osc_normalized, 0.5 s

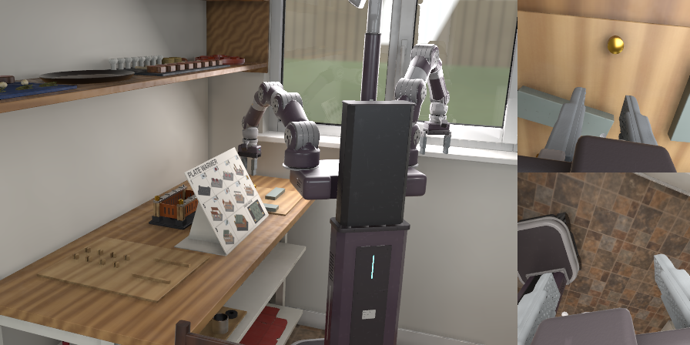R 304 -452 235, 0 0 -100, 0 -100 0, 94. L 565 292 92, -1 1 -100, -58 -81 0, 36. Base. Camera -1746 669 717, 95 -17 -26, -17 -98 2

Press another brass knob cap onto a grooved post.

[0.000, 0.000, 0.000, 0.000, 0.000, 0.000, -1.00, 0.142, -0.144, -0.127, 0.000, 0.000, 0.000, 0.24, 0.000, 0.000, 0.000]
